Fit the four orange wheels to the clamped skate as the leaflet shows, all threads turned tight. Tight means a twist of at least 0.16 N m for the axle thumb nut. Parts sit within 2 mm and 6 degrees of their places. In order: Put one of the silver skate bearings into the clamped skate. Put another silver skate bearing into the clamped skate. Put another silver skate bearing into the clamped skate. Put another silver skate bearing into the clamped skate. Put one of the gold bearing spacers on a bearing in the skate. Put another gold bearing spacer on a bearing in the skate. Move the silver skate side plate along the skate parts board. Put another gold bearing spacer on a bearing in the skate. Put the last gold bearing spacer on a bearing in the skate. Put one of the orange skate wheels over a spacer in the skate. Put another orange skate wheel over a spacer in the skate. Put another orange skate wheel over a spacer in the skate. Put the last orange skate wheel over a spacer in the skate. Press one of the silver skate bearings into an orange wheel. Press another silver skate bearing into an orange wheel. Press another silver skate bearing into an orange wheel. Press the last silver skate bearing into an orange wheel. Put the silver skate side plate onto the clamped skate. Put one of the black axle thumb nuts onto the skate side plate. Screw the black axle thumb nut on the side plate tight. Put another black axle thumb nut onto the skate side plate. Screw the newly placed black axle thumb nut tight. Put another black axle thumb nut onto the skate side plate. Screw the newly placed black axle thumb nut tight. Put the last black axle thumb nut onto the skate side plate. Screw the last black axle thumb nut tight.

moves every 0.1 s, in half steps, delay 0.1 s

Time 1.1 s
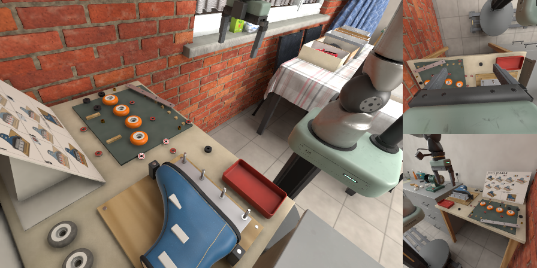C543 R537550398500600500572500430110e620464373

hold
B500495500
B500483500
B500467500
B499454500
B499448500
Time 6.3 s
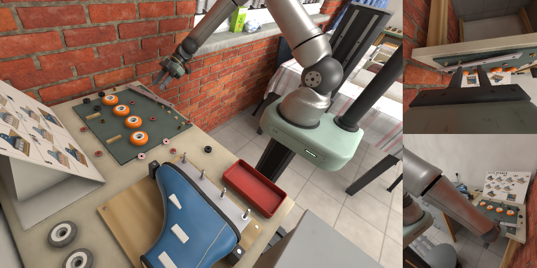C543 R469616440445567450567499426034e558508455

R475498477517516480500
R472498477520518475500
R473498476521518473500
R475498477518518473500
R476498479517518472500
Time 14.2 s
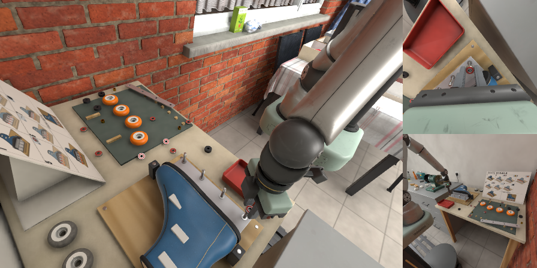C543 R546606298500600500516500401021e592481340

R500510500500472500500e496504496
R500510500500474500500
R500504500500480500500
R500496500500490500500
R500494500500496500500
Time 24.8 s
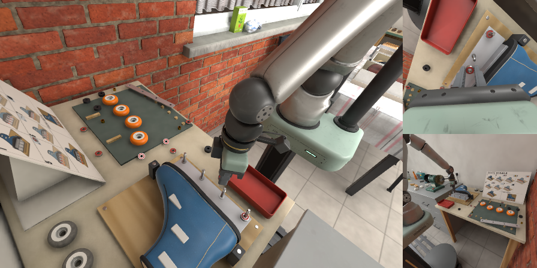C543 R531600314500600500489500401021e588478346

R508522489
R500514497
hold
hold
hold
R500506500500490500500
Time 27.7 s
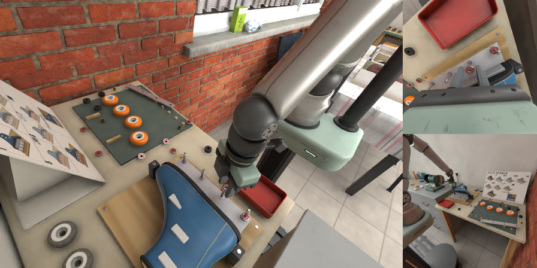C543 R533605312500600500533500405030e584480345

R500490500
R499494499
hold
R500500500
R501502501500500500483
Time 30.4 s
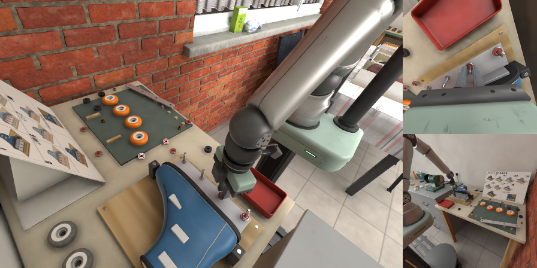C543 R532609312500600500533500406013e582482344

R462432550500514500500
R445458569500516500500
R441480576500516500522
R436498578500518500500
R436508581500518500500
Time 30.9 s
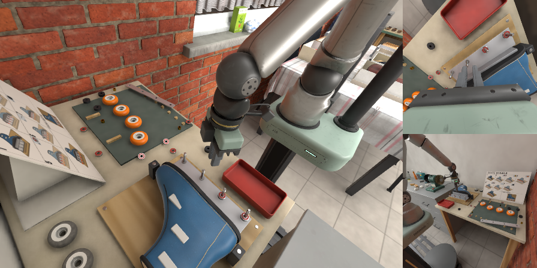C543 R522593326500600500521500402013e583475355

R438520579501518499500
R438532576503518500500
R441544571501518501500
R446554568500518500500e441534492
R453564558500516500500
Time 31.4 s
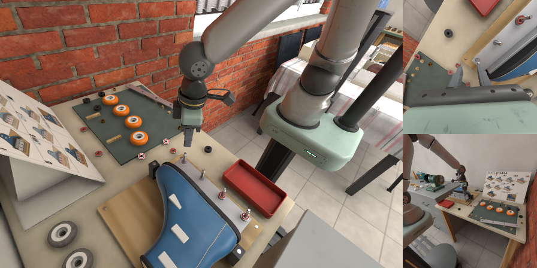C543 R505600347500600500504500400035e570480357

R463572545501516501500
R477568531500512503500
R487558516499508501500
R496544507
R499530501
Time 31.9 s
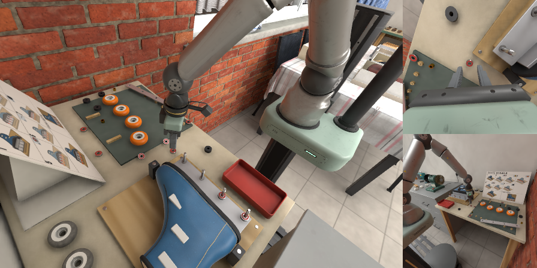C543 R496618358500600500491500400035e555490355

R500514500
hold
hold
R499508499
R497518500
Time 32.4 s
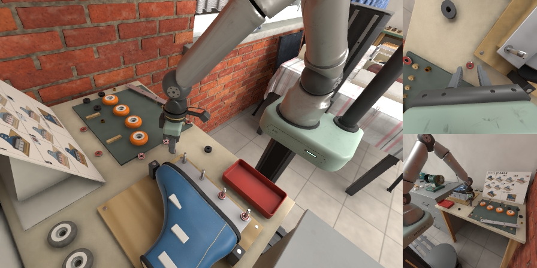C543 R496622358500600500491500400035e552492355

R497522500
R499522499
R500518500
R500512500
R500506500
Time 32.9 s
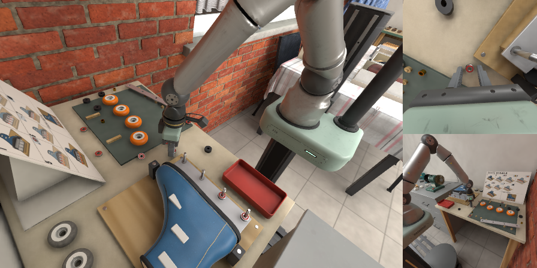C543 R495627358500600500491500400035e549495354

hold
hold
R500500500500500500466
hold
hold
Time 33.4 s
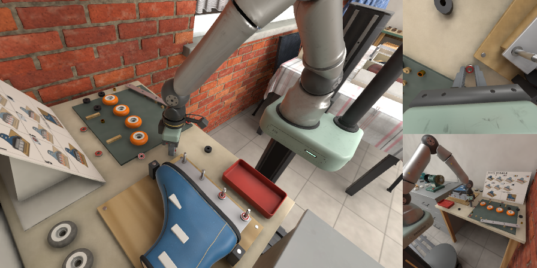C543 R495628358500600500491500400021e549496354

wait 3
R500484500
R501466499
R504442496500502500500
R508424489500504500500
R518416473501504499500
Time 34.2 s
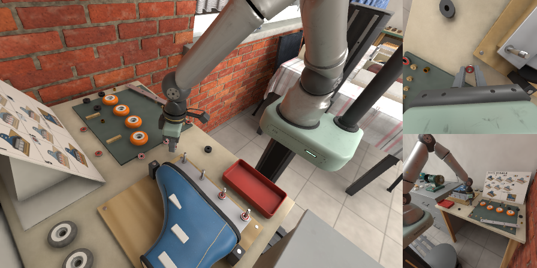C543 R496621358500600500490500400022e553492355

R530420459501506499500
R537432446500506500500
R544444439500506500500
R549458431501506499500
R552472425500506500500
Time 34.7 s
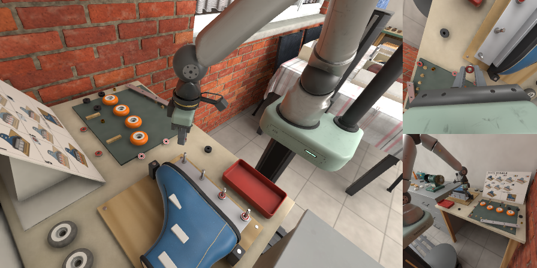C543 R504600346500600500485500401021e571481354

R552490428500506500500
R548504432e532502473
R538522445499502499500
R527532465499502499500
R511532483
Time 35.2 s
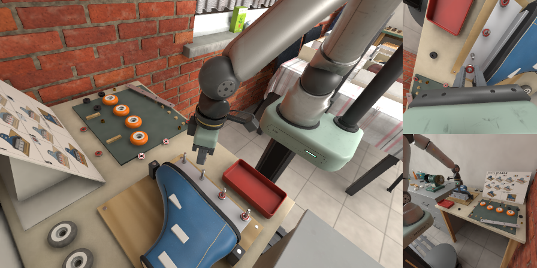C543 R517599327500600500481500402021e581479348

R503524494
R500512500
hold
R500500500
hold
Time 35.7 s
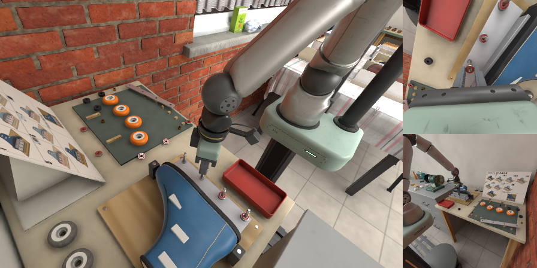C543 R519604325500600500480500402021e579481345

hold
R500506500500490500500
R499510499500478500500
R497510500500474500500
R500508500500472500500
R500506500500472500500
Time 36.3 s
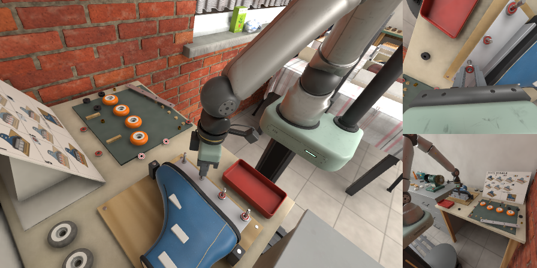C543 R518606325500600500496500400021e578482346

R500508500500472500500
R500510500500470500500
R500510500500472500500
R500502500500480500500
R500496500
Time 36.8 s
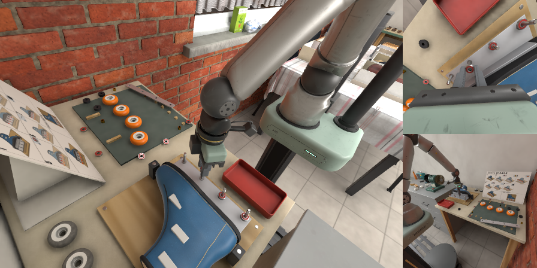C543 R519606325500600500522500402021e576481348

R500494500500496500500
hold
hold
R500500500
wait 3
R500500500500500500510
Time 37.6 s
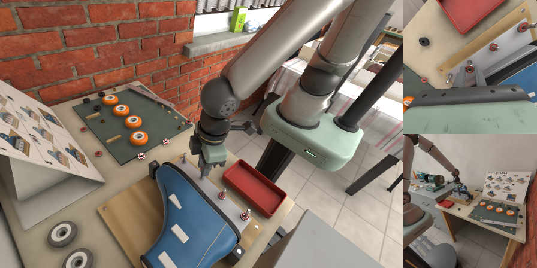C543 R519606325501600500525500403021e576481348

R500500500500500500508
hold
hold
R500496500
R503488500
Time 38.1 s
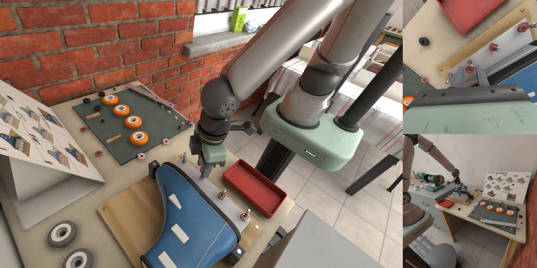C543 R519606325501600500525500403029e576481348

R503484500
R501488501
hold
hold
R501500499501500501484
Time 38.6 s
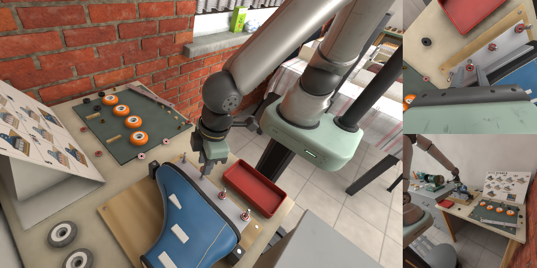C543 R519603325500600500525500403029e577480350

hold
R500500500500500500500
hold
hold
R500506500
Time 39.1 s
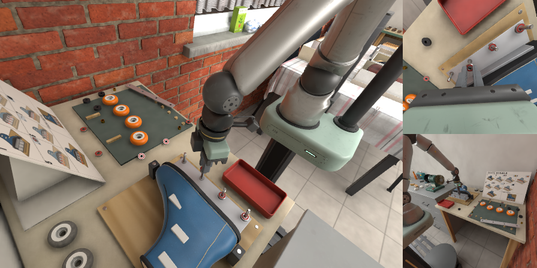C543 R519603325500600500525500403013e577480349

R500514500
R500522500
R500524500
R500536500
R503540500
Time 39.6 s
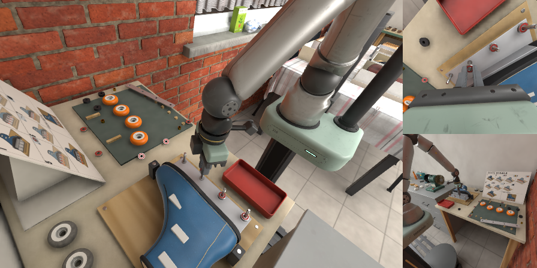C543 R519607325500600500525500403013e576481348

R501540501
R500538500
R500536500
R501532501
R501524501
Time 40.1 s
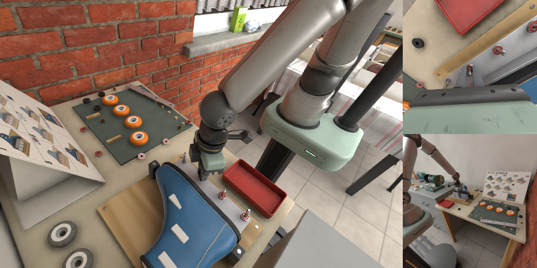C543 R519614325500600500525500403013e572485346

hold
hold
R500500500
R500480500
R501452501
R501434507
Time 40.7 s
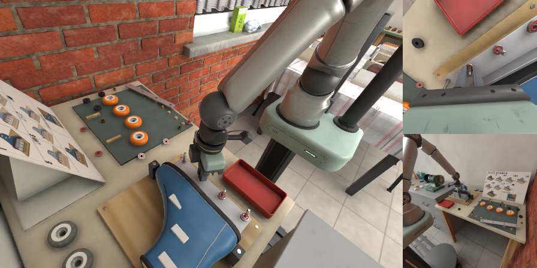C543 R519612325500600500525500403013e573484346

R494446534500498500500
R489466568500496500500
R485484592500494500500
R483494602500494500521
R482504606500492500500
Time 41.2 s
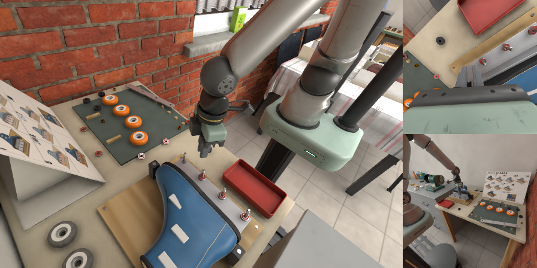C543 R517601338500600500527500404013e577477357

R483510607500492500500
R483514607500492500500
R482518606500492500500
R483524605501492499500
R483530602503492500500
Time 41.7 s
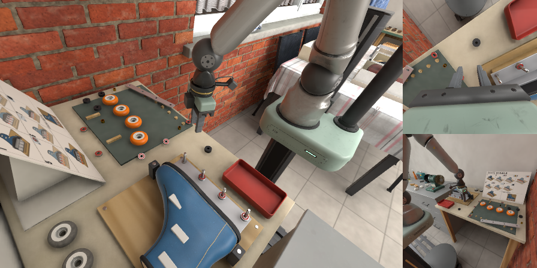C543 R512603368500600499535499406034e570475369

R483538596501492501500
R485544589500494500500
R487548569500496500500
R493548547500496500500
R496540524e465524507
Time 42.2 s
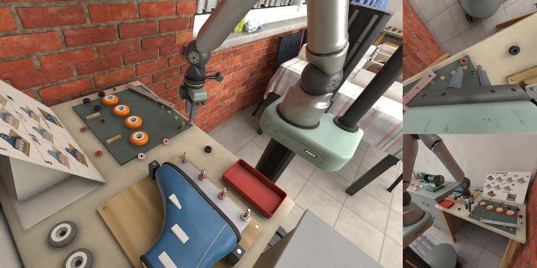C543 R508614392500600500540500409034e557480379

R499530510
R500516500501500501500
hold
hold
hold
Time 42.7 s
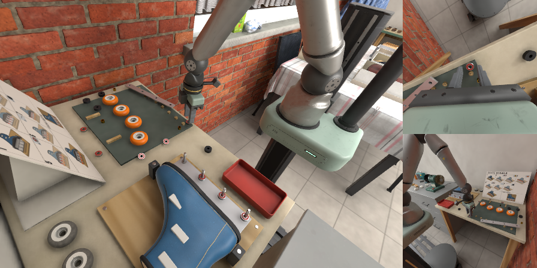C543 R508621395500600500542500409034e551484380

R500512500
R499522499
R499522499
R500516500
R500510500
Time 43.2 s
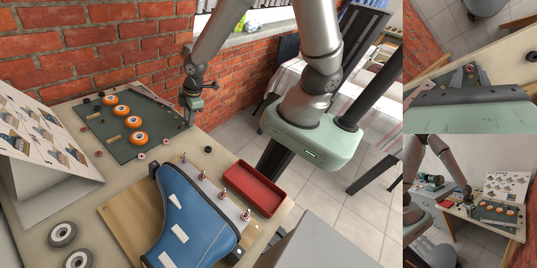C543 R507624395500600500541500409034e549486380

hold
hold
R500500500500500500466
hold
hold
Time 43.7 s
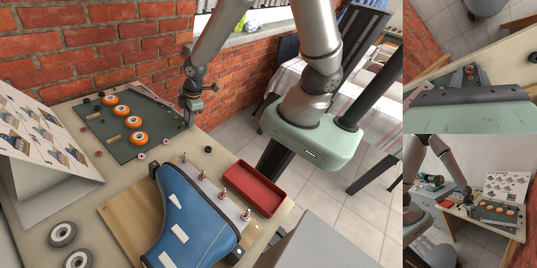C543 R507626395500600500541500409029e548487380

hold
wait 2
R500482500
R500462497
R501438482500508500500
R499424459500514500500
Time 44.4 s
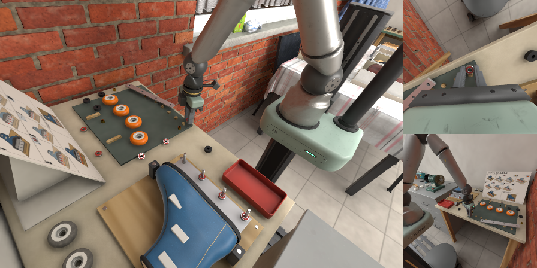C543 R507622395500600500541500409021e551485380

R499428434500518500500
R497442415500522500500
R496456405500524500500
R496466400499524499500
R496474397499522499500
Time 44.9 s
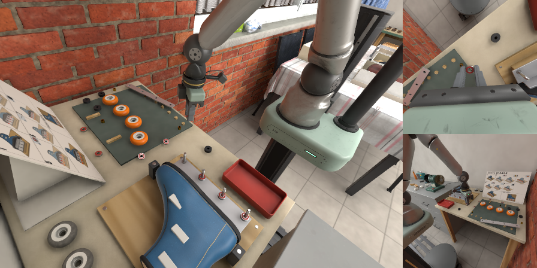C543 R507604376499600500524500403021e566477369

R497482395500522500500
R497490395500524500500
R497496401500522500500
R496504417500516500500
R497512435500512500500
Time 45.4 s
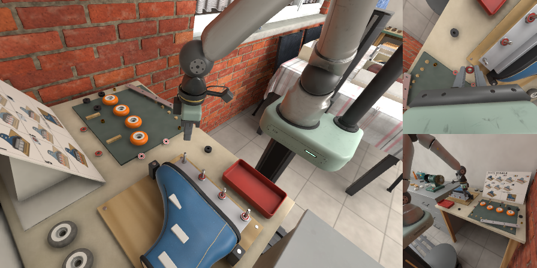C543 R506600348500600501503501400021e571479357

R497520460
R500522483
R500512497
hold
hold
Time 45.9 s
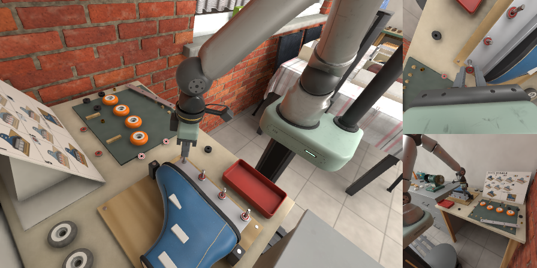C543 R505604338500600501498501400021e570483351

R500506500500490500500
R500512500500478500500
R499510501500472500500
R500508500500472500500
R500506500500472500500
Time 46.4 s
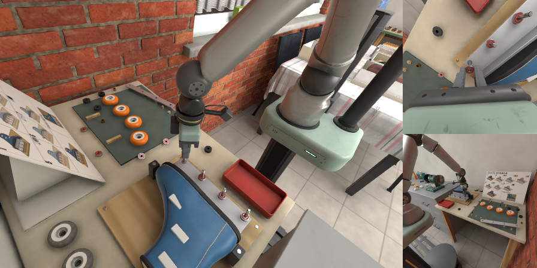C543 R505606338500600501511501401021e569483351

R500508500500470500500
R500510500500470500500
R500510500500474500500
R500502500500482500500
R500496500500490500500
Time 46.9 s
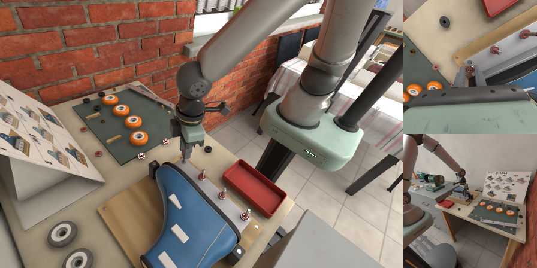C543 R505606338500600500537500407021e567483354

R500494500
hold
hold
R500500500
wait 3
R500500500500500500510
R500500500500500500509
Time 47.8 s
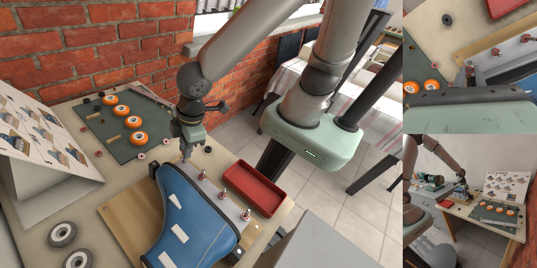C543 R505606339500600500541500409021e567482354

hold
hold
R500496500
R500488500
R501484501
R503490500
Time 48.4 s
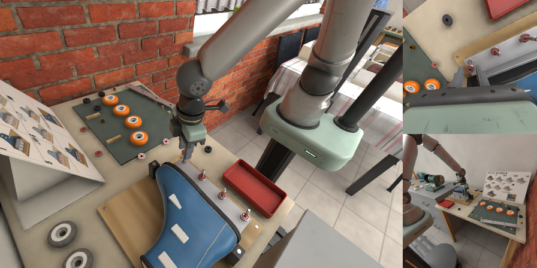C543 R505605339500600500541500409030e568482355

R501496499
hold
hold
R500500500500500500483
hold
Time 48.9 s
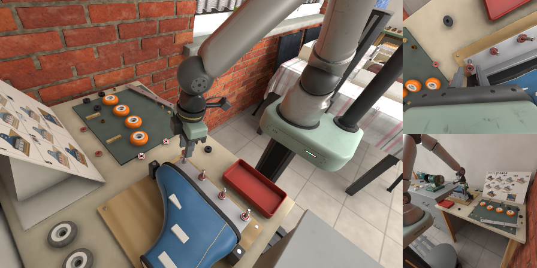C543 R506603338500600500541500409030e568481355

hold
hold
R500502500
R500510500
R500518500
R500524500
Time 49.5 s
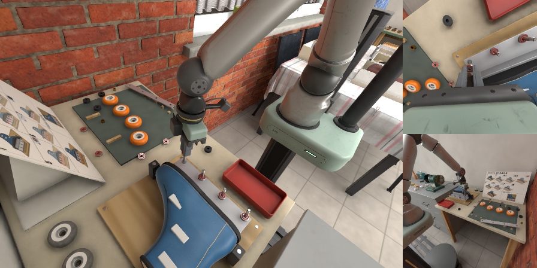C543 R506605338500600500541500409013e568482355

R500532500
R500540500
R500542500
R501542501
R500540500
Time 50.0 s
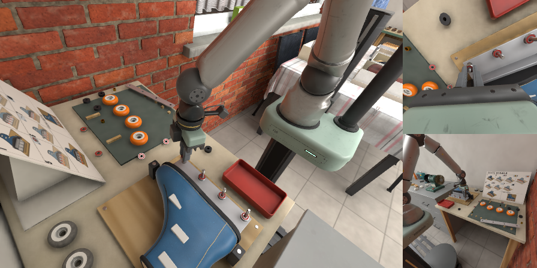C543 R506610338500600500541500409013e565484353

R500536500
R500530500
hold
hold
R500500500
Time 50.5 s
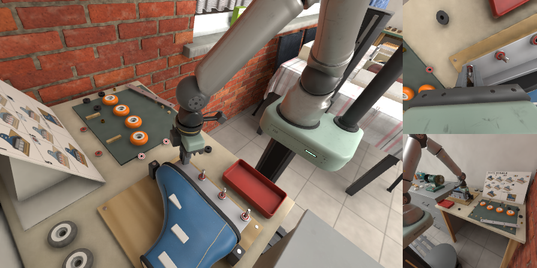C543 R506614338500600500541500409013e563486352

R500480500
R501454501
R500438506
R496450530500496500500
R492472557500494500500
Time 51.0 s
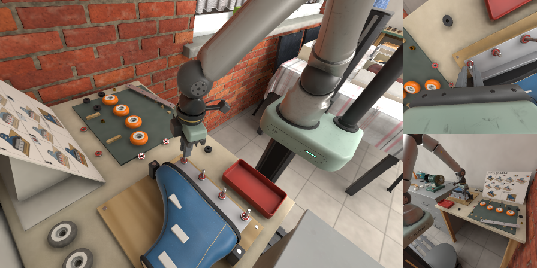C543 R506604340500600500541500409013e567482355

R489490585500492500500
R486502599500490500500
R486512607500488500500
R486520607500488500512
R487528603501488499500
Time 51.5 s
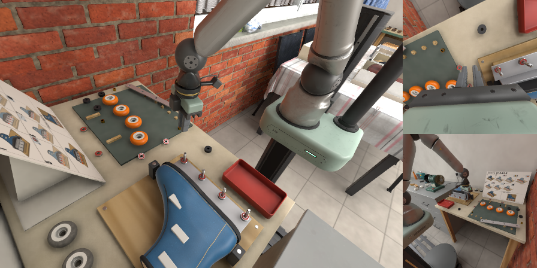C543 R502604365500600500550500413015e565479366

R486536593501490499500
R490542572500492500500
R493544552500494500500
R497540528500496500500
R499530510
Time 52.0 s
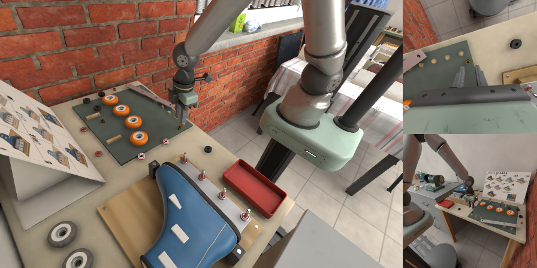C543 R499614385500600500556500417025e554483376

R500514503
R500504500
hold
hold
R500512500
R499524499
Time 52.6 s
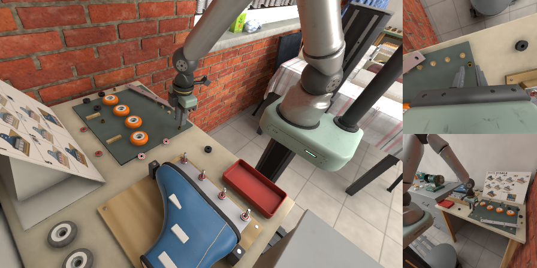C543 R499617385500600500557500418025e551485377

R499532499
R500530500
R500524500
R499516499
R500510500
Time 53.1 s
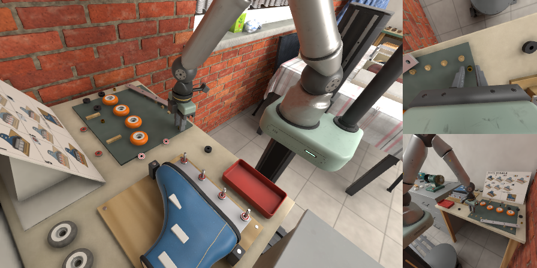C543 R499624385500600500557500418025e547489377

hold
hold
R500498500500500500476
hold
hold
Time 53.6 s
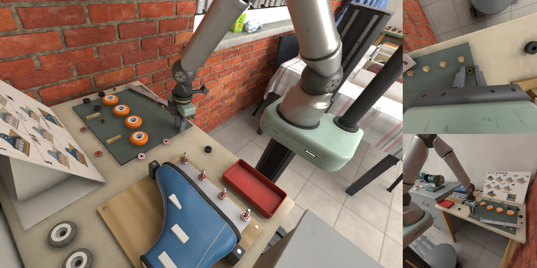C543 R499625385500600500557500418012e546489377

hold
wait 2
R500484500
R501464499e525480489
R511444483500506500500e545468480
R518432462500510500500
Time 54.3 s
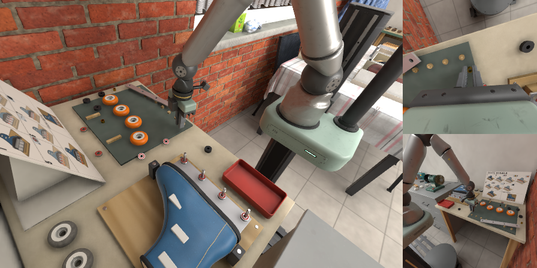C543 R500620385500600500556500417011e549487376

R531434443500514500500
R538444428500518500500
R545458418501518499500
R545466415501518499500
R547472414500520500500
